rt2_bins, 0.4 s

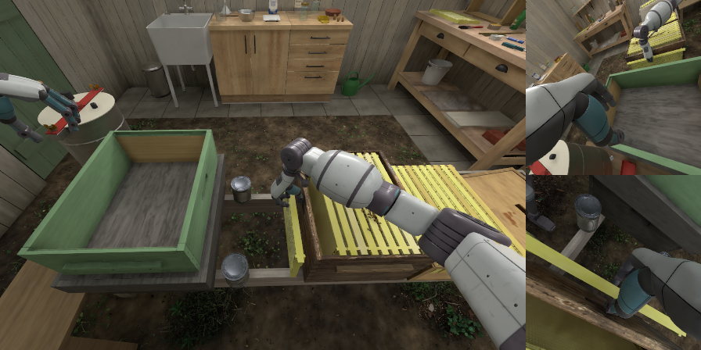R 680 -121 708, 1 -50 -87, -2 87 -50, 21, tips 21 30 153, 23 87 154, 8 54 93. L 653 550 1086, 1 0 -100, -58 81 -1, 58, tips 22 -18 153, 30 -97 155, 6 -97 154. Base. Head 0 49. Camera 203 0 1419, 66 0 -75, 0 -100 0

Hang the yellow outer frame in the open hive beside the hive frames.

0 128 133 124 154 128 128 209 128 128 128 128 128 128 128 128 128 128 128 128 128 128 128 130 128 128 128 128 128 128 128 128 128 128 128 128 128 128
